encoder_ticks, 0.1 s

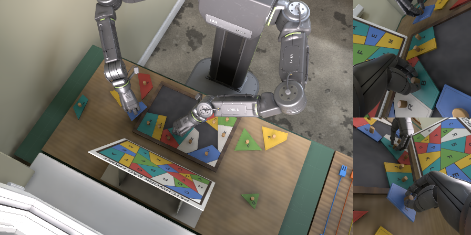R joints 83 58 -101 96 97 -39 -22, 537 -221 76, -1 -2 -100, 59 81 -2, 6, tips 13 29 104, 20 47 105, 5 49 106, -8 31 53, -18 33 46. L joints 87 24 -115 98 45 -37 53, 526 -7 40, 9 4 -100, -68 73 -3, 15, tips 13 -26 105, 20 -53 106, 5 -54 107, -8 -33 52, -18 -34 45. Torso joints 670. Base. Camera 933 196 1280, -33 -18 -92, -45 89 -1
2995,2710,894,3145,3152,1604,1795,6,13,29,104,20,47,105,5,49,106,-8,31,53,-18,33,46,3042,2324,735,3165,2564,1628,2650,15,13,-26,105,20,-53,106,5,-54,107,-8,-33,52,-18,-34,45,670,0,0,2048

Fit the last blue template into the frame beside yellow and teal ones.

3021,2723,860,3335,2721,1567,2457,0,14,39,101,19,42,104,5,46,105,-8,31,53,-17,33,46,3069,2332,737,3185,2591,1619,2642,27,13,-20,105,20,-60,106,5,-59,106,-8,-34,55,-18,-33,47,666,0,0,2048
